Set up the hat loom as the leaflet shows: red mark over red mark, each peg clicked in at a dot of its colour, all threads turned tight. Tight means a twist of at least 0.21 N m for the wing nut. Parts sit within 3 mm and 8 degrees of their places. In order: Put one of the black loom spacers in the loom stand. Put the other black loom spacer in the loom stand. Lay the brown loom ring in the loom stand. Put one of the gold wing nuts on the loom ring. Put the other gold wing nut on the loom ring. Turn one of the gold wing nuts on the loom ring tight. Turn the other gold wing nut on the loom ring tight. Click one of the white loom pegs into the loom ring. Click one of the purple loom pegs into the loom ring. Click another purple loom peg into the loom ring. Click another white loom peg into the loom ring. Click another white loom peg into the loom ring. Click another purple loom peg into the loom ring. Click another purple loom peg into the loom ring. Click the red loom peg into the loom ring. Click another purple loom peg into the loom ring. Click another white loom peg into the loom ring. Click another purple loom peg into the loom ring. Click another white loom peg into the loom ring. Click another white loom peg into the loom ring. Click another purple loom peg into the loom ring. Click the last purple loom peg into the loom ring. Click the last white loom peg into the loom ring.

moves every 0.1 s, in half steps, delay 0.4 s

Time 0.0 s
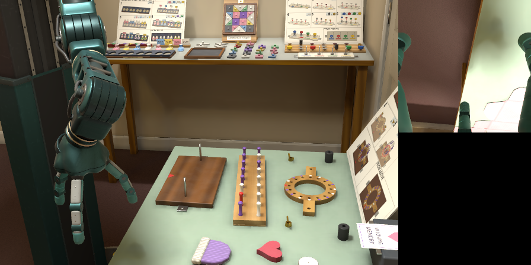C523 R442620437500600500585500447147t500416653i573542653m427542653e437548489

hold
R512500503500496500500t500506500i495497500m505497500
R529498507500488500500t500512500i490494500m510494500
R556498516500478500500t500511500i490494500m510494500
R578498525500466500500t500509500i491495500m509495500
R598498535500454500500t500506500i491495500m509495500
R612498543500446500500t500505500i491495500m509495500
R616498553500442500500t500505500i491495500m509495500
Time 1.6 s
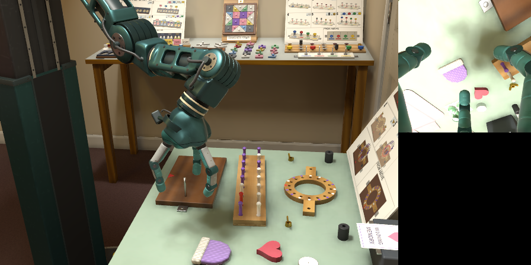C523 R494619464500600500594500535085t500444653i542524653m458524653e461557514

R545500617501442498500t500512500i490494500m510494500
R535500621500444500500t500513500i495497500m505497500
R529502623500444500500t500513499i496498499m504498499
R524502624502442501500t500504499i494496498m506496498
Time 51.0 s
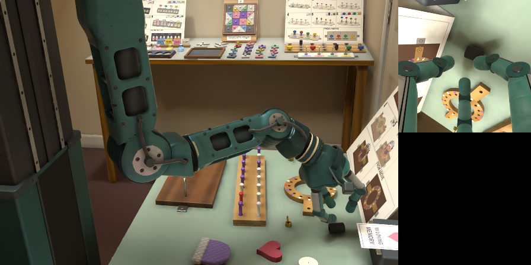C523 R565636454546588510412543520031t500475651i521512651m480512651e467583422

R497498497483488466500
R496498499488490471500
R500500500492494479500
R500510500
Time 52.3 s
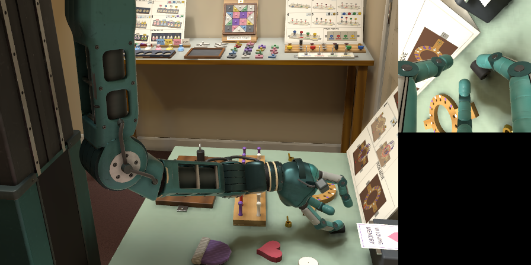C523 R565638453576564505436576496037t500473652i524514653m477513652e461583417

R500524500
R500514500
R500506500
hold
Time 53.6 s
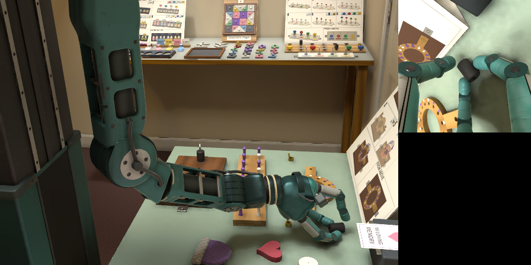C523 R565645453576565505436576495028t500478652i519511653m480511652e465583420

Rm502499500
hold
Rm503498500
hold
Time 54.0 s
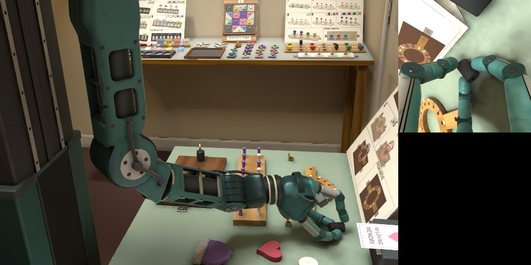C523 R565645453576564505436576495023t500481652i517510652m481511653e465583420

Ri498499500
Ri498499499m503498499
Ri497498499
Rm503498498
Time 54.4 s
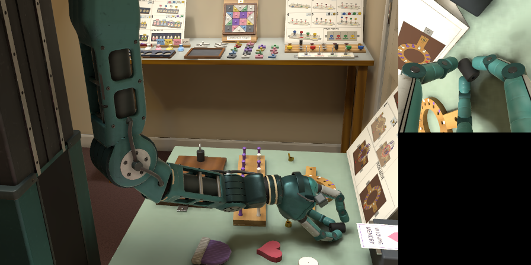C523 R565645453576564505436576495024t500480653i518510653m482510653e465583420

R500496500i497498498
R500492500
R500490500i496498498
R501488498
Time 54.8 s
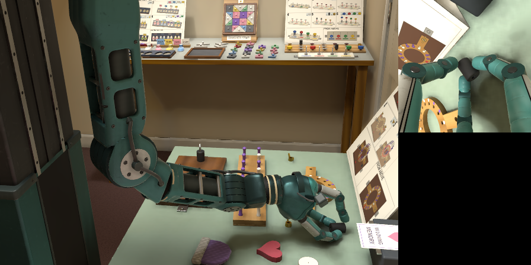C523 R565645453576564505436576495023t500480653i518510653m483510653e465583420

R500484500
R498482499
Ri496498499m504498498
R500496500
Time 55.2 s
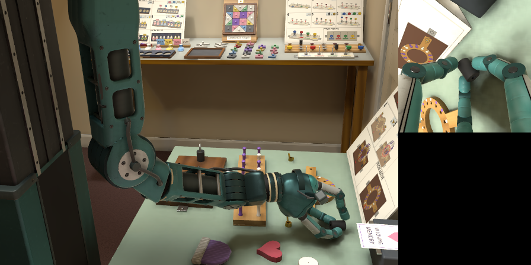C523 R565643453576564505436576496023t500480653i518510653m483510653e464583419

Ri495497498
hold
R500498500
R500490500
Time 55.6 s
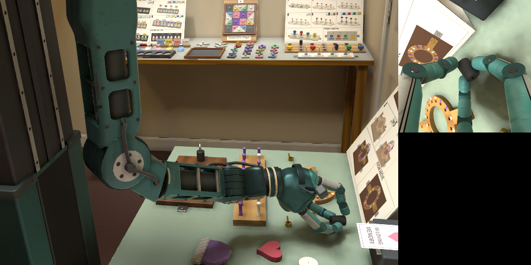C523 R565641453576565505436576495023t500480653i518510653m483510652e462583418

R501484498499500502500
R503488497499502516500i495497498
R503494497500504529500
R504496501501502534500
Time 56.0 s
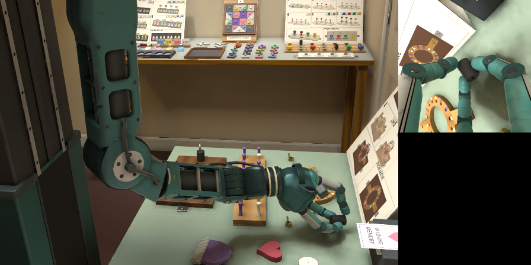C523 R565640453576564505436576496023t500480653i517510653m483510653e462583418

R504498501501500534500i495497498
R506498502501502532500
R506498502501502534500m505497498
R504500501499502539500
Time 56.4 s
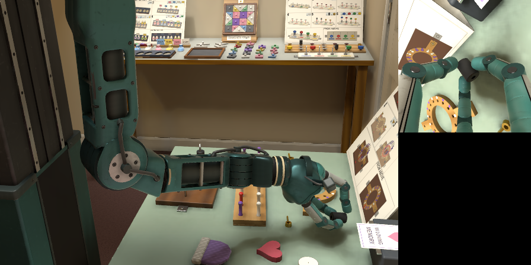C523 R565638453564577504423564497023t500480653i517510653m483510653e461583418

R504500501500502544500
R506500502498502549500i495497498
R506500502497502551500
R506500502499502554500
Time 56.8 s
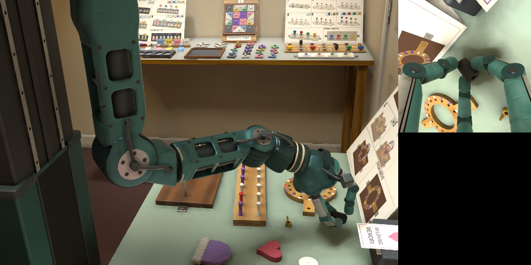C523 R566638453542591503409542499023t500480653i517510653m483510653e467583422

R506500502499502552500
R508500502499502548500
R506500500497502539500m506497498
R504498499497502530500
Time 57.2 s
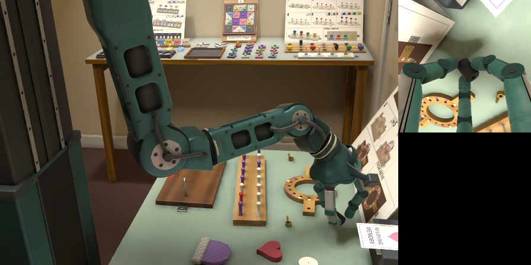C523 R566639453506600502400506500022t500480653i517510653m483510653e483582428

R502502499498502522500
R500512500
R500516500
R498512499500500500500
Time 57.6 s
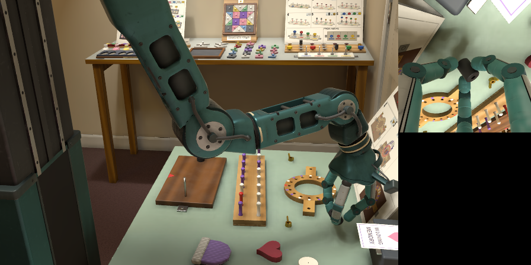C523 R566639453474597501404474502022t500480653i517510653m483510653e500576432

hold
hold
R500508500502500501500
R500514500m506496497
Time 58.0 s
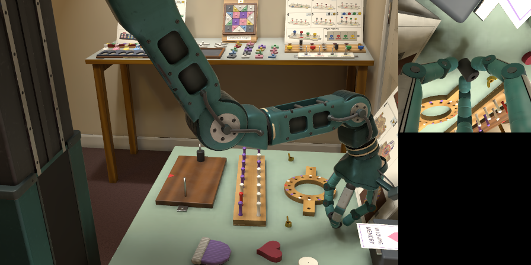C523 R566641453471596501404471502022t500480653i517510653m483510653e503575433

R500512500
R502508501500500500500
R500506500i494497497
hold
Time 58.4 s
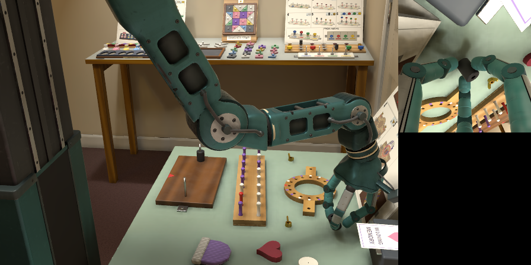C523 R566643453470596501404470502022t500480653i517510653m483510653e504575433

hold
R500500500
hold
hold
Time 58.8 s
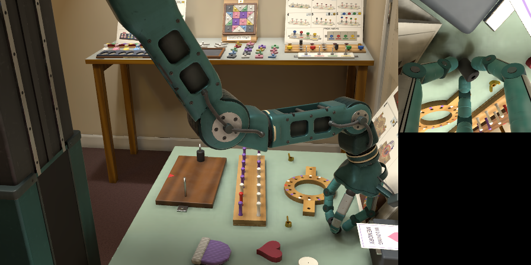C523 R566644453470596501405470502022t500480653i517510652m483510652e504574433

Rt500497500i497498498m504498498
Rt500492500i503501498m498501498
Rt500488500i508505498m492505498
Ri510506499m490506499
Ri509505501m491505501
hold
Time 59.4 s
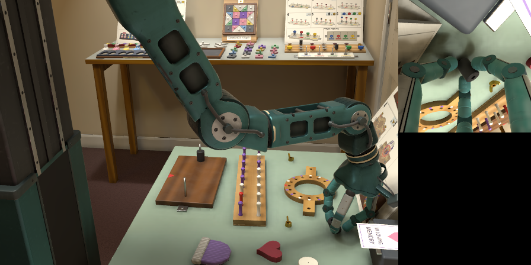C523 R566644453470596501404470502028t500475653i519511651m482510651e504574433

Rt500499500i502501502
Rt500499500
Rm499500501
hold
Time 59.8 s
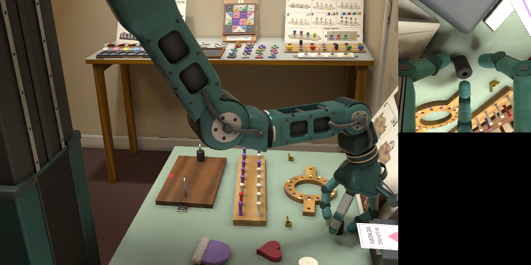C523 R566644453471596501404471502047t500468653i528516653m472516652e504574433

hold
Rt500499499
R500498500
R500490500
R500480500
R500464500
R500456500t500501501
R498470499
R498490499
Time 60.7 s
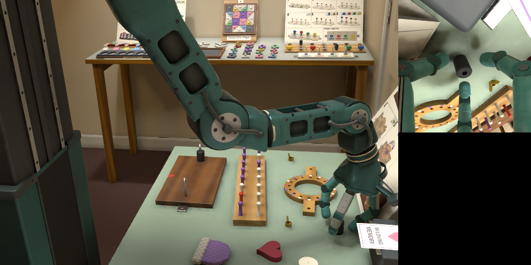C523 R566642453471596502404471502049t500467652i528516653m472516653e504575433

hold
hold
R500500500500500494500t500506500i495497500m505497500
R500498500500500487500
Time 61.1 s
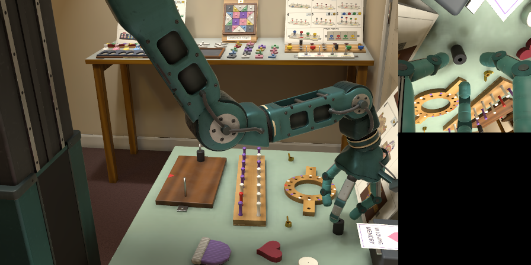C523 R566636453471596502404471502048t500468653i528516653m472516653e503575433

R498496499498502479500t500502500i498499500m502499500
R498494499498502470500t500504499i494497498m506497498
R496496499498500470500t500501500i499499500m501499500
R496496499499500477500
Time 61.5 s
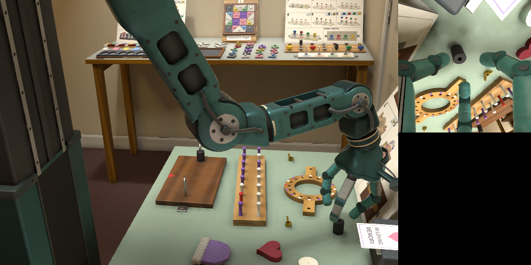C523 R566636453474596501404474502043t500471653i526515653m474515653e501576432

R498498499499500483500
R500500500499500489500
hold
R500500500501500498500
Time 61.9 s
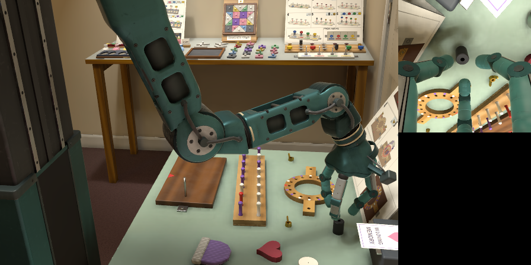C523 R566635453493600500400493503034t500474652i522513652m478513652e490580430

hold
hold
R500512500
R502528501
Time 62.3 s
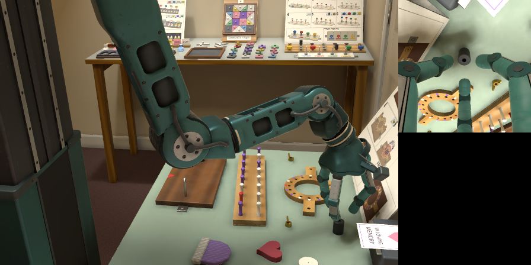C523 R566635453500600500400500503036t500474653i523513653m477513653e487581430

R502538501
R502540501
R500530500
R500516500
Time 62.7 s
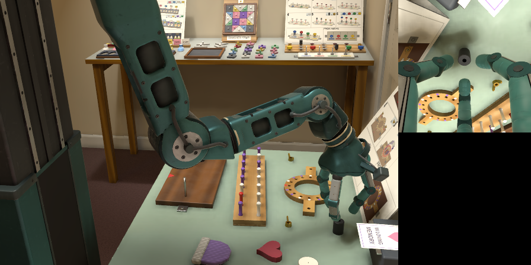C523 R566638453500600500400500503036t500474653i523513653m477513653e487581430

R498508499
hold
hold
hold
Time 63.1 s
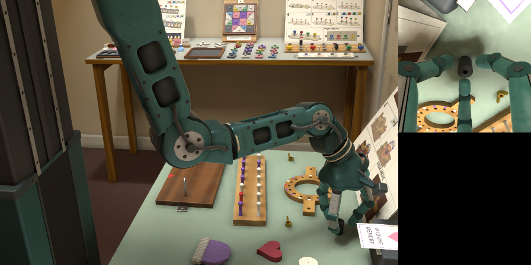C523 R567644453500600500400500503036t500474653i523513653m477513653e488581430

Rt500506500i495497500m505497500
hold
Rt500506500i495497500m505497500
Rt500506500i495497500m505497500
Rt500506500i495497500m505497500
